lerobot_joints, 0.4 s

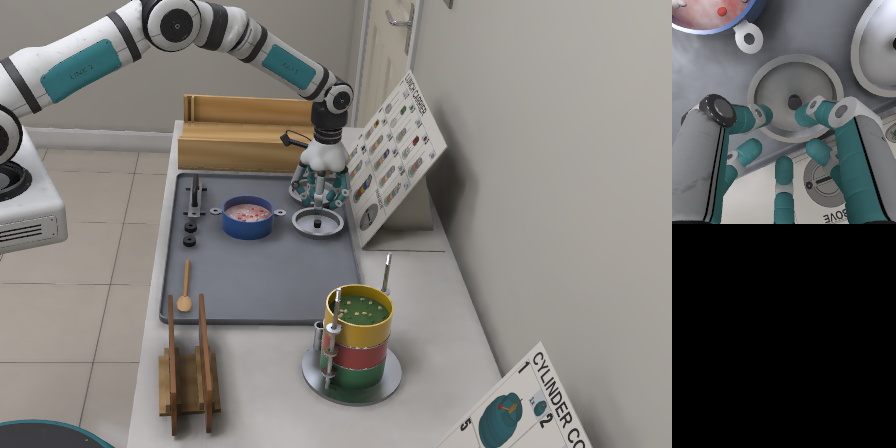R joints -2 59 66 0 56 21, 737 28 88, -1 -1 -100, 95 -32 -1, 43, tips 0 -30 146, 28 -9 146, 17 24 146, -17 24 146, -28 -9 146. Torso joints 697. Base. Camera -69 -1286 997, 46 71 -53, 87 -49 9
{"j1.pos": -2.4, "j2.pos": 58.5, "j3.pos": 65.5, "j4.pos": -0.3, "j5.pos": 56.4, "j6.pos": 21.4, "grip.pos": 27, "thumb_x.pos": 0.0, "thumb_y.pos": -29.9, "thumb_z.pos": 146.4, "index_x.pos": 28.0, "index_y.pos": -9.1, "index_z.pos": 146.4, "middle_x.pos": 17.3, "middle_y.pos": 23.6, "middle_z.pos": 146.3, "ring_x.pos": -17.2, "ring_y.pos": 24.2, "ring_z.pos": 146.4, "little_x.pos": -27.9, "little_y.pos": -9.1, "little_z.pos": 146.4, "t1.pos": 697.1, "forward.pos": 0.0, "left.pos": 0.0, "turn_left.pos": 0.0}

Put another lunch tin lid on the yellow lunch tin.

{"j1.pos": -3.6, "j2.pos": 62.6, "j3.pos": 63.0, "j4.pos": -0.2, "j5.pos": 54.5, "j6.pos": 23.5, "grip.pos": 28, "thumb_x.pos": 0.0, "thumb_y.pos": -29.2, "thumb_z.pos": 145.6, "index_x.pos": 28.1, "index_y.pos": -9.2, "index_z.pos": 146.5, "middle_x.pos": 17.7, "middle_y.pos": 23.9, "middle_z.pos": 146.5, "ring_x.pos": -17.5, "ring_y.pos": 24.7, "ring_z.pos": 146.5, "little_x.pos": -28.5, "little_y.pos": -9.2, "little_z.pos": 146.6, "t1.pos": 697.2, "forward.pos": 0.0, "left.pos": 0.0, "turn_left.pos": 0.0}
